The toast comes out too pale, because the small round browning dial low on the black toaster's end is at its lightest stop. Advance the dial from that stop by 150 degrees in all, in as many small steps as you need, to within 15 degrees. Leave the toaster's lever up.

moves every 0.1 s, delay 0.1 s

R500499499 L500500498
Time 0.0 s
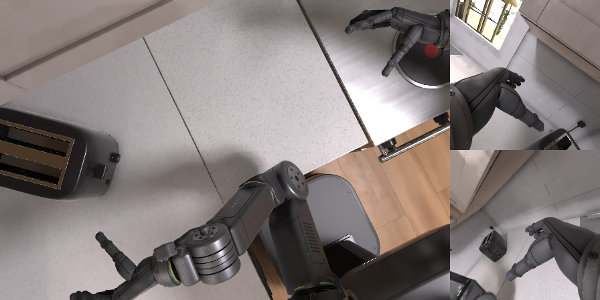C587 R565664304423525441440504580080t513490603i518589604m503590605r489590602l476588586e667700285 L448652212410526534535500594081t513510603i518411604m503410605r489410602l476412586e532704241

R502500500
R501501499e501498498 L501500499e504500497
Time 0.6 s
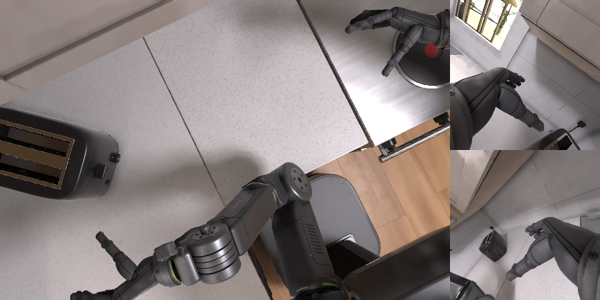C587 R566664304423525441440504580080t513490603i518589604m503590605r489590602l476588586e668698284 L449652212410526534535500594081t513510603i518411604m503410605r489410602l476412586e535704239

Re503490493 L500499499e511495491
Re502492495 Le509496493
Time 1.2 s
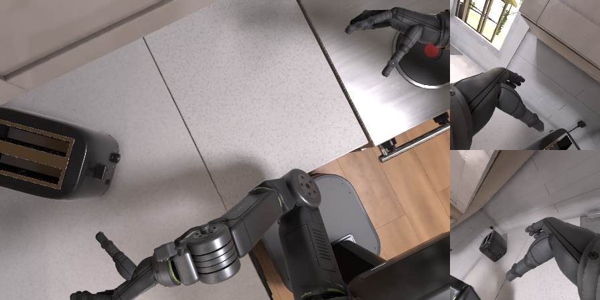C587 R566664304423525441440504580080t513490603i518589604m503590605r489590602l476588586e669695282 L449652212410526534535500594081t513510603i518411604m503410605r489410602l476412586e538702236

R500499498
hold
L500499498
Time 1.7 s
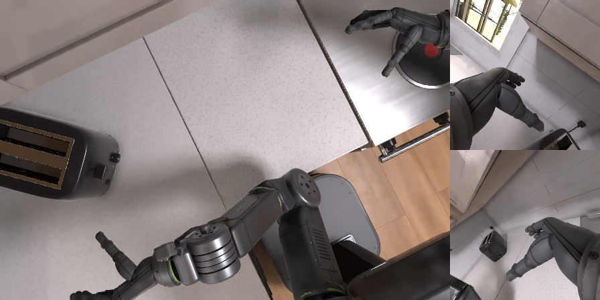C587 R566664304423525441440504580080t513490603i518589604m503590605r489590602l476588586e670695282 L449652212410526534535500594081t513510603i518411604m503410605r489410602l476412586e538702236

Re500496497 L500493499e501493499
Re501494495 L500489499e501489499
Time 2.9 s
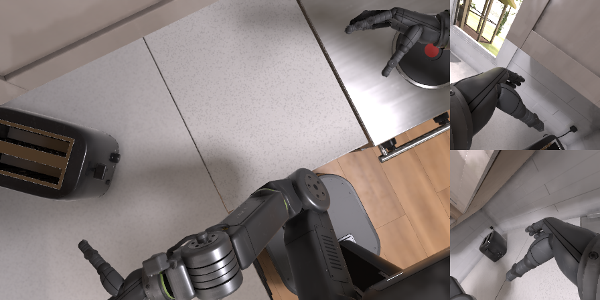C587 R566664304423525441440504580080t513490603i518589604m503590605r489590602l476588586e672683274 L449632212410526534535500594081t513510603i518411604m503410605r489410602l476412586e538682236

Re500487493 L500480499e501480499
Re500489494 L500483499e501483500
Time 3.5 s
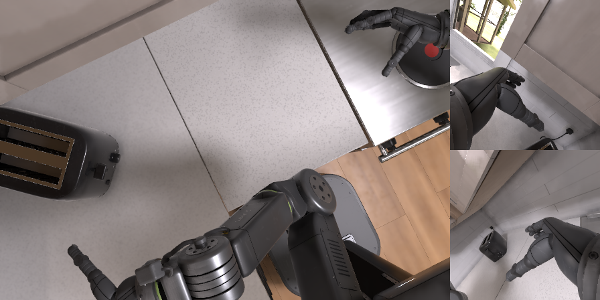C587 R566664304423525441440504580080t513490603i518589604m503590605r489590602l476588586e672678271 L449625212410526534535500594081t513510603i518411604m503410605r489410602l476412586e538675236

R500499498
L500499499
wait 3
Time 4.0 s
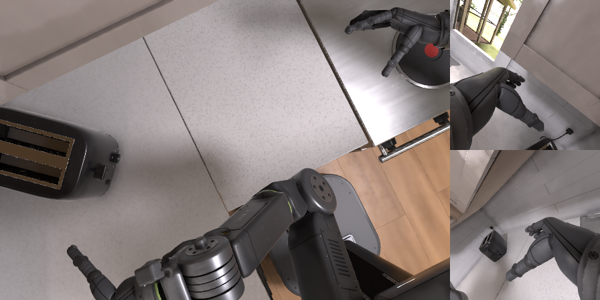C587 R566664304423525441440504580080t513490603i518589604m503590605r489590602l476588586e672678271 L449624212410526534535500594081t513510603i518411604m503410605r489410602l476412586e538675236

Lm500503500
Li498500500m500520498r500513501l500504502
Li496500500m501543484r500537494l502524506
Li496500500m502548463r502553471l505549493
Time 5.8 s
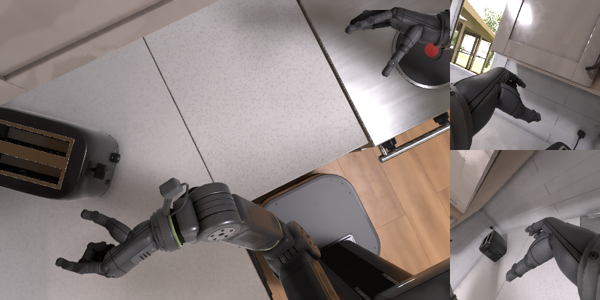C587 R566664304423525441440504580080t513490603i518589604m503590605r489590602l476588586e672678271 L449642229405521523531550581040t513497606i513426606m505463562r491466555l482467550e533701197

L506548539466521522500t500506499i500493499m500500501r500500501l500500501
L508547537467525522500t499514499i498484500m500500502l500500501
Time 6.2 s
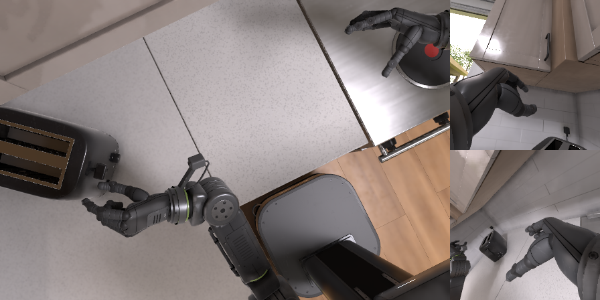C587 R566664304423525441440504580080t513490603i518589604m503590605r489590602l476588586e672678271 L451658244408508539527584547033t513492605i513429606m505463562r492466555l482467550e526703171

L508542531467533518500i500495500
L508540530466534516500
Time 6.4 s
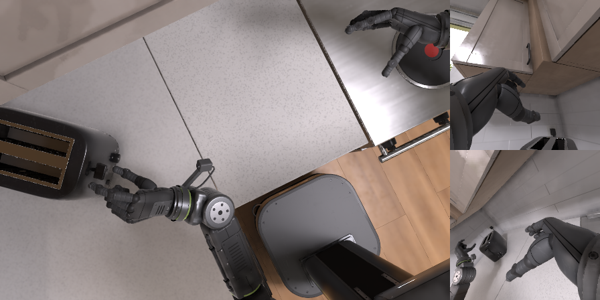C587 R566664304423525441440504580080t513490603i518589604m503590605r489590602l476588586e672678271 L453665250416506554523594525043t513499604i513422605m505463562r492466556l482467550e519699161

L509539529465535515500
L509537527463534513500e440451469
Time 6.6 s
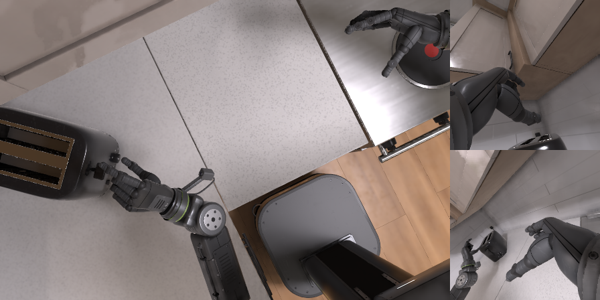C587 R566664304423525441440504580080t513490603i518589604m503590605r489590602l476588586e672678271 L455672256427511568516599502045t513500604i513421605m505463562r492466556l482467550e510693153

L508537526461532512500e440447479
L507537523458529512500e445447490
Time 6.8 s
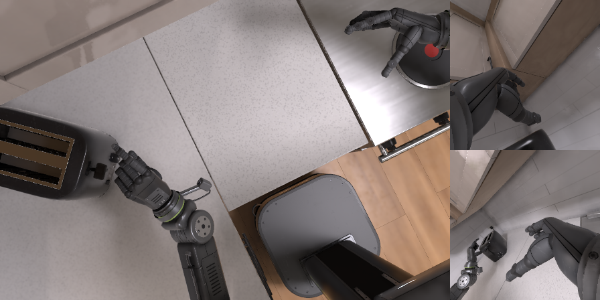C587 R565664304423525441440504580080t513490603i518589604m503590605r489590602l476588586e672678271 L457679261440521577506597478045t513500604i513421605m505463562r492466556l482467550e500685149

L505536520455525514500e452451500
L504536514453521516500e474474506
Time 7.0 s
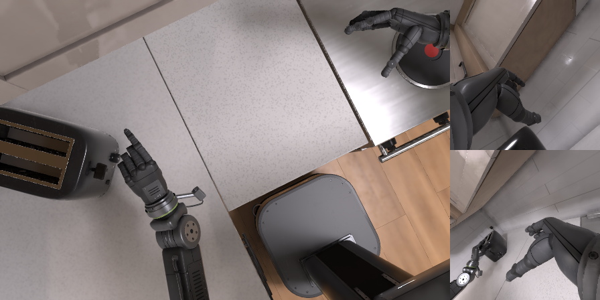C587 R565664304423525441440504580080t513490603i518589604m503590605r489590602l476588586e672678271 L458686266451536579493589455045t513500604i513422605m505463562r492466556l482467550e492676149

L503537508452516518500e499505513
L499540496454508520500e518527514
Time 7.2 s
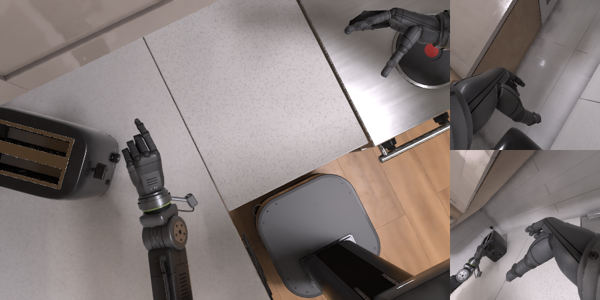C587 R565664304423525441440504580080t513490603i518589604m503590605r489590602l476588586e672678271 L459694268456553573478572434045t513500604i513422605m505463562r492466556l482467550e490675150

L496542483459501520500e525532511
L489540470470494517500e528527500
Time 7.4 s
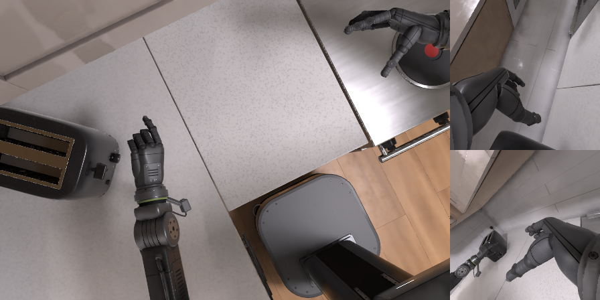C587 R565664304423525441440504580080t513490603i518589604m503590605r489590602l476588586e672678271 L459701267452565559467549419045t513500604i513422605m505463562r492466556l482467550e494681152

L485535462481489513500
L484527463492489508500
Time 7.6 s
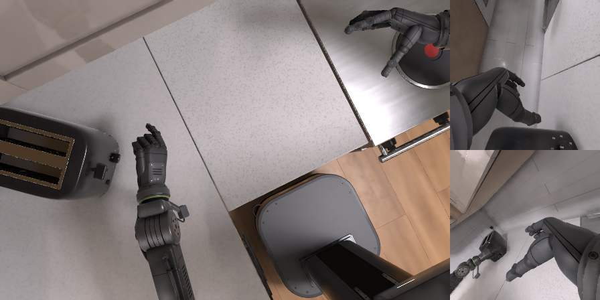C587 R565664304423525441440504580080t513490603i518589604m503590605r489590602l476588586e672678271 L456709262443568545466531411045t513500604i513422605m505463562r492466556l482467550e499684151

L486518469498490504500
L490510480
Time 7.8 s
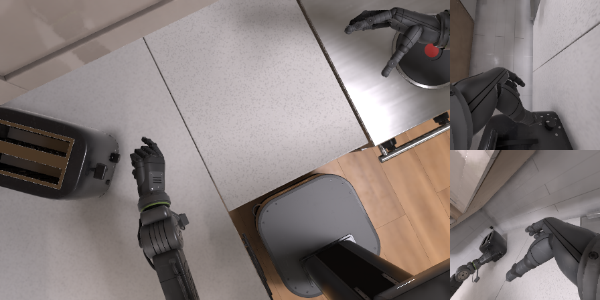C587 R565664304423525441440504580080t513490603i518589604m503590605r489590602l476588586e672678271 L453713255437568538471526408045t513500604i513422605m505463562r492466556l482467550e503686148

hold
hold
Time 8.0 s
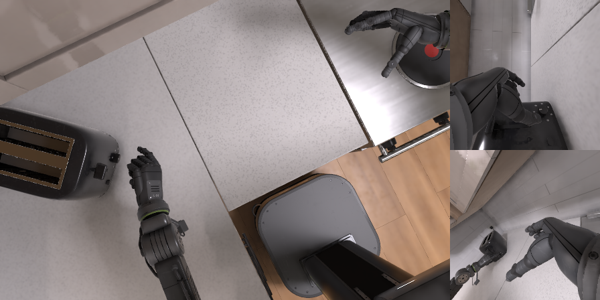C587 R565664303423525441440504580080t513490603i518589604m503590605r489590602l476588586e672678271 L452715252435567537474526407045t513500604i513422605m505463562r492466556l482467550e504686147

L500500499500499500500
hold
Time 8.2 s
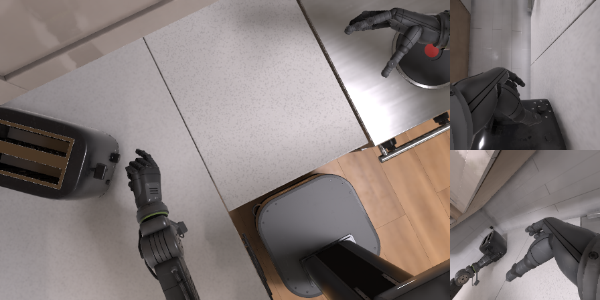C587 R565664304423525441440504580080t513490603i518589604m503590605r489590602l476588586e672678271 L451715251435567536474526407045t513500604i513422605m505463562r492466556l482467550e504687147

L501499499
L501499500t500496501i500501500
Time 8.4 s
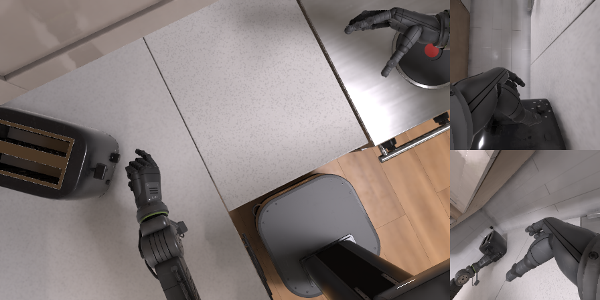C587 R565664304423525441440504580080t513490603i518589604m503590605r489590602l476588586e672678271 L451715251435567536475526407045t513500604i513422605m505463562r492466556l482467550e504687147

L497505502t500493501i500505500
L492513506
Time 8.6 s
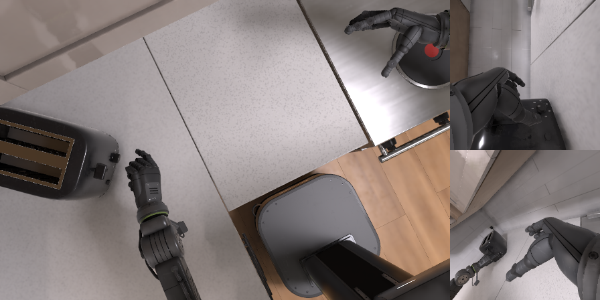C587 R565664304423525441440504580080t513490603i518589604m503590605r489590602l476588586e672678271 L451715251435567536475526407043t513498604i513422605m505463562r492466556l482467550e504687147

L486520509t500497500i500505500
L482521511t500498500i500505500
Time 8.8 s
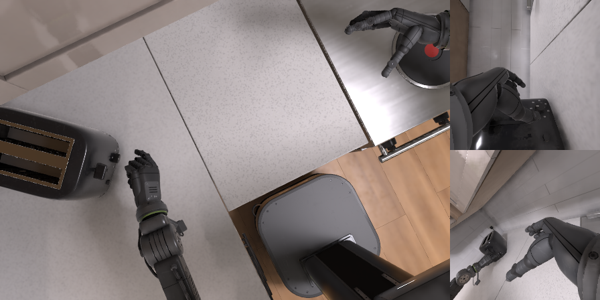C587 R566664304423525441440504580080t513490603i518589604m503590605r489590602l476588586e672678271 L450718253435567536475526407037t513494605i513426605m505463562r492466556l482467550e502687150

L481518509i500505500
L483512507500499500500t500498500i500505500
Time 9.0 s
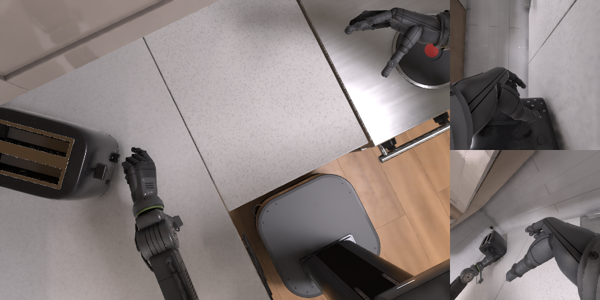C587 R565664304423525441440504580080t513490603i518589604m503590605r489590602l476588586e672678271 L446722255435567536475526407034t513493605i513429605m505463562r492466556l482467550e499686152

L486507504i500505500
L488503503t500498500i500505500
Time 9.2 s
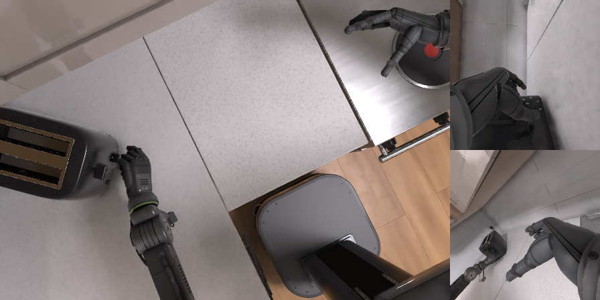C587 R565664304423525441440504580080t513490603i518589604m503590605r489590602l476588586e672678271 L443724256435567536476526407032t513492605i513432605m505463562r492466556l482467550e497685154

L491501502t500497500i500505500
L493499501i500505500
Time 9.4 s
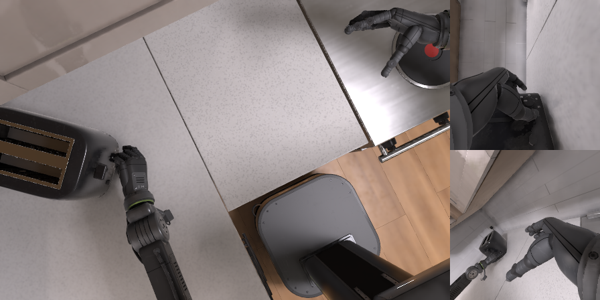C587 R565664304423525441440504580080t513490603i518589604m503590605r489590602l476588586e672678271 L441725257435567535476526406029t513491605i513435605m505463562r492466556l482467550e496683155

Lt500496500i500505500
L499499500t500496500i500505500
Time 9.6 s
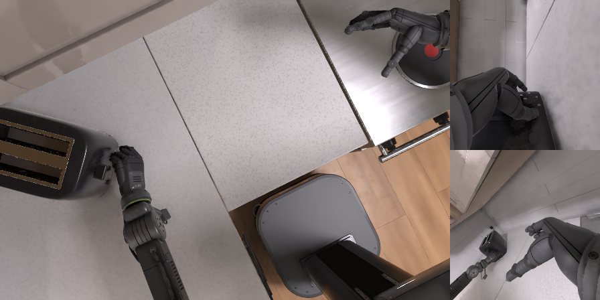C587 R565664304423525441440504580080t513490603i518589604m503590605r489590602l476588586e672678271 L440725257435567535476526406026t513489605i513437605m505463562r492466556l482467550e495683156

Lt500496500i500505500
Lt500495500i500505500
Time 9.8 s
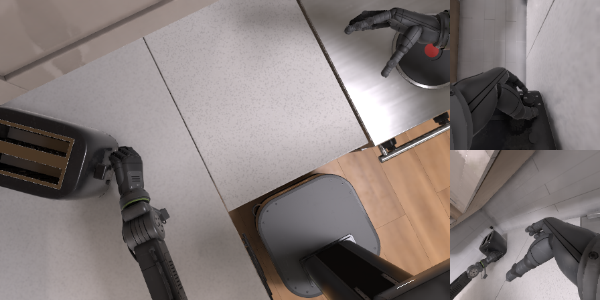C587 R565664304423525441440504580080t513490603i518589604m503590605r489590602l476588586e672678271 L439725257435567535476526406022t513487605i513440606m505463562r492466556l482467550e495683156

Lt500495500i500505500
Lt500494500i500505500
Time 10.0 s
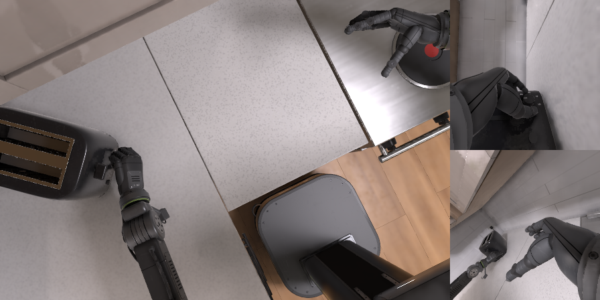C587 R565664304423525441440504580080t513490603i518589604m503590605r489590602l476588586e672678271 L439725257435567535476526406019t513484605i513443606m505463562r492466556l482467550e495683156

Lt500494500i500506500
Lt500494500i500506500
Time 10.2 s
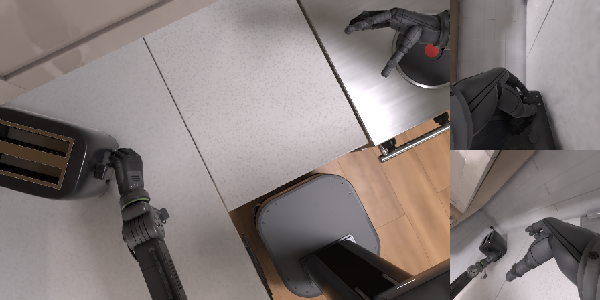C587 R565664304423525441440504580080t513490603i518589604m503590605r489590602l476588586e672678271 L439725257435567535476526406014t513481605i513446606m505463562r492466556l482467550e495683156

Lt500494500i500501500
Lt500496499i501505499
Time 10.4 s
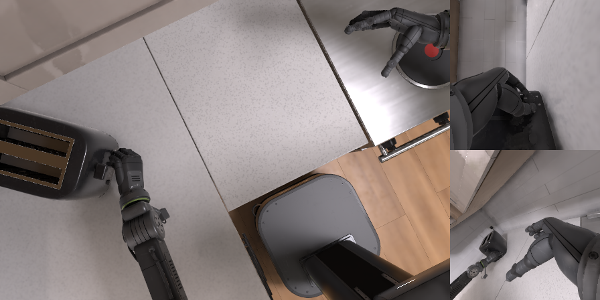C587 R565664304423525441440504580080t513490603i518589604m503590605r489590602l476588586e672678271 L440725257435567535476526406011t513479605i513447606m505463562r492466556l482467550e495683156

Lt500491497i501510496m500500499r500500498l500500499
Lt501486495i502516494m500500497l501500498
L501499498t501485495i503518493r500500497
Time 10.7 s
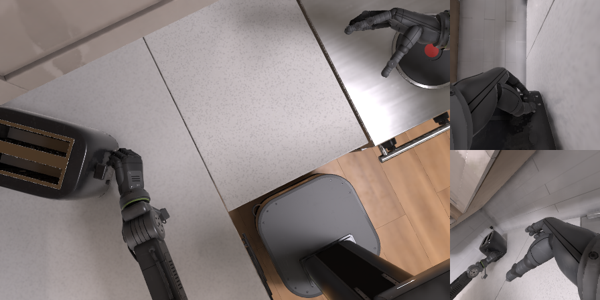C587 R565664304423525441440504580080t513490603i518589604m503590605r489590602l476588586e672678271 L439725257435567535476526406010t513478604i513448605m505463561r492466554l482467549e495683156

L501498498i503516494m500500497l501499498
Lt501485496m500500497r500500498l501500498
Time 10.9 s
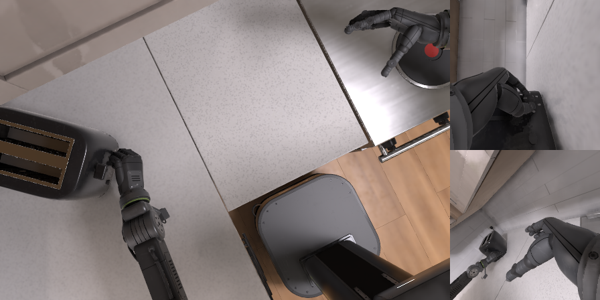C587 R565664304423525441440504580080t513490603i518589604m503590605r489590602l476588586e672678271 L439725257435567535476526406009t513477604i514448606m505463559r492466553l482467548e495683156

Lr500500498
Lm500500497r500500498l500500498
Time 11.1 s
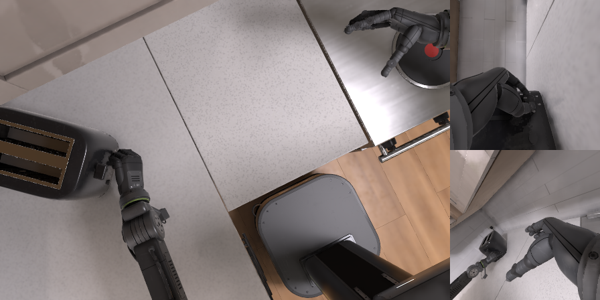C587 R565664304423525441440504580080t513490603i518589604m503590605r489590602l476588586e672678271 L439725257435567535476526406009t513477604i514448606m505463557r492466552l483467546e495683156

hold
L502498499499500502500m500500498r500500498l500500498
L502499499495499505500m500500498r500500498l500500498
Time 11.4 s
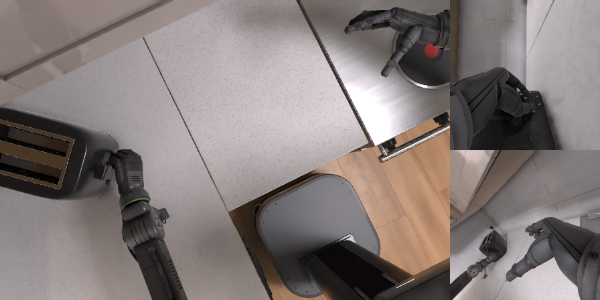C587 R565664304423525441440504580080t513490603i518589604m503590605r489590602l476588586e672678271 L439725257435567535476526406009t513477604i514448606m505463556r492466551l482467545e495683156

L503499500489499510500
L504500501481499517500m500500498r500499498l500499499
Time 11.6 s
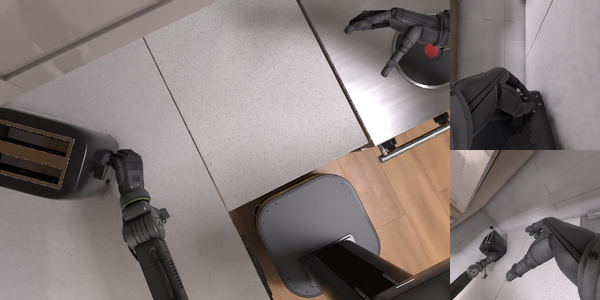C587 R565664304423525441440504580080t513490603i518589604m503590605r489590602l476588586e672678271 L439725257433566533475522406009t513477604i514448606m505463555r492466549l482467544e497685157

L504500501475499523500
L503500501471500527500
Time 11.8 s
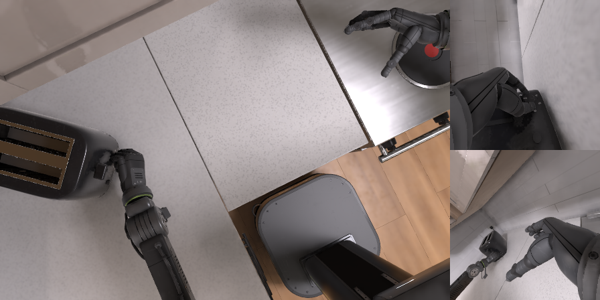C587 R565664304423525441440504580080t513490603i518589604m503590605r489590602l476588586e672678271 L440725257426562525474508404009t513477604i513448606m505463554r492466548l482466544e501689160

L503501501469502528500
L503501500468505528500
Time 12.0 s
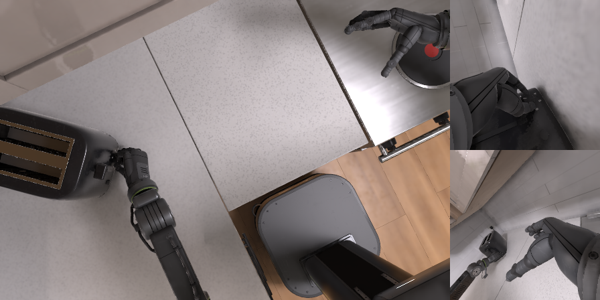C587 R565664304423525441440504580080t513490603i518589604m503590605r489590602l476588586e672678271 L440725257417553515474487404009t513477604i513447606m505463553r492466548l482466543e503692164

L503501500468508527500
L502501499467510526500e495498513
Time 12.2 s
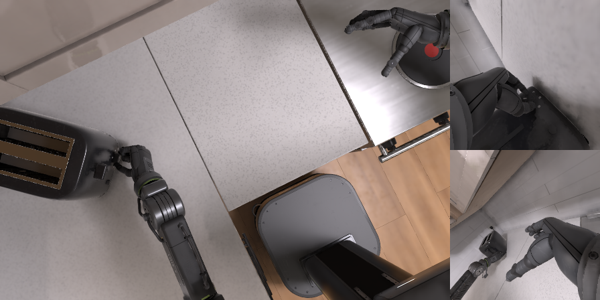C587 R565664304423525441440504580080t513490603i518589604m503590605r489590602l476588586e672678271 L440725257409541509475465410009t513477604i513447606m505463553r492465548l482466543e503692166

L502501498467512525500
L502501498467514523500
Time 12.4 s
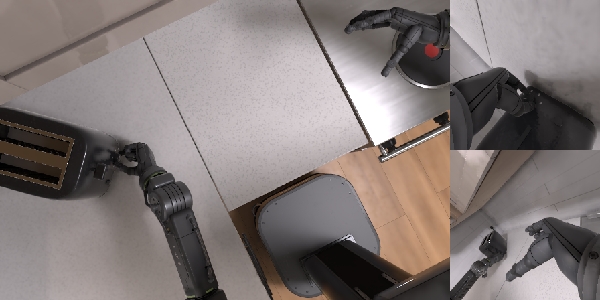C587 R565664304423525441440504580080t513490603i518589604m503590605r489590602l476588586e672678271 L440726257404528508477444420009t513476604i514447606m505463553r492465548l482466543e502691168

L501500497466516521500
L501500496466517519500
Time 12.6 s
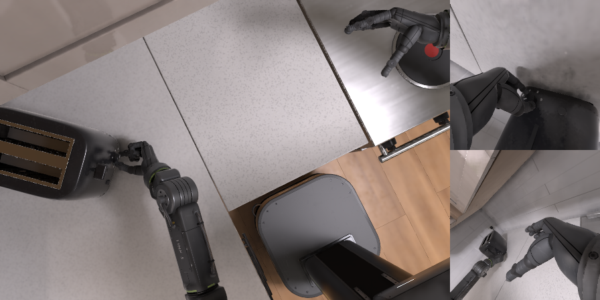C587 R565664304423525441440504580080t513490603i518589604m503590605r489590602l476588586e672678271 L440726257402516512480427435009t514476604i513447606m505463553r492465548l482466543e500690169

L501500496465518517500
L500499496465519515500t500488497i502518494m500499499r500499499l500499499
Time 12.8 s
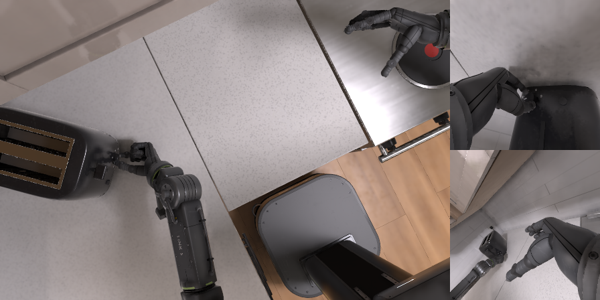C587 R565664304423525441440504580080t513490603i518589604m503590605r489590602l476588586e672678271 L440726257402508520483413454008t514476604i513446606m505463553r492465548l482466543e496687169

L500499496464520514500
L500498496464520512500
